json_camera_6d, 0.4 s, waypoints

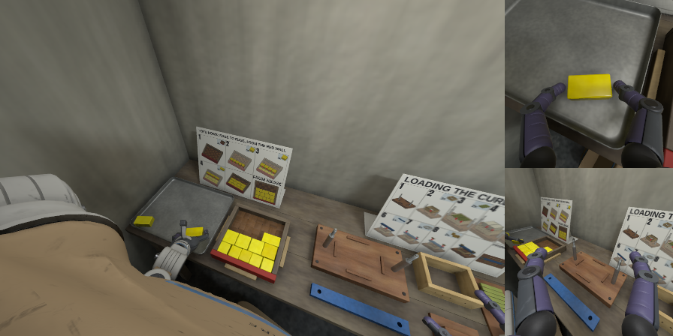R 420 290 375, -30 -57 76, 95 -21 22, 126, tips 0 -74 146, 0 74 147. L -233 259 736, -5 1 100, 100 -5 5, 76, tips 0 47 146, 0 -45 147. Base. Head 33 45. Camera 730, 0 -71 -71
{"right": {"position": [0.420, 0.290, 0.375], "rotation": [-0.033, -0.795, -0.606, 0.953, -0.209, 0.222], "gripper": 0.126, "thumb": [0.000, -0.074, 0.146], "index": [0.000, 0.074, 0.147]}, "left": {"position": [-0.233, 0.259, 0.736], "rotation": [-0.052, -0.999, 0.005, 0.998, -0.051, 0.048], "gripper": 0.076, "thumb": [0.000, 0.047, 0.146], "index": [0.000, -0.045, 0.147]}, "base": [0.000, 0.000, 0.000], "head": [0.576, 0.784]}

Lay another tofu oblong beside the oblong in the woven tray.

{"right": {"position": [0.420, 0.290, 0.375], "rotation": [-0.034, -0.795, -0.606, 0.953, -0.209, 0.221], "gripper": 0.126, "thumb": [0.000, -0.074, 0.146], "index": [0.000, 0.074, 0.147]}, "left": {"position": [-0.233, 0.256, 0.732], "rotation": [-0.051, -0.999, 0.005, 0.998, -0.051, 0.048], "gripper": 0.077, "thumb": [0.000, 0.047, 0.146], "index": [0.000, -0.047, 0.147]}, "base": [0.000, 0.000, 0.000], "head": [0.576, 0.784]}
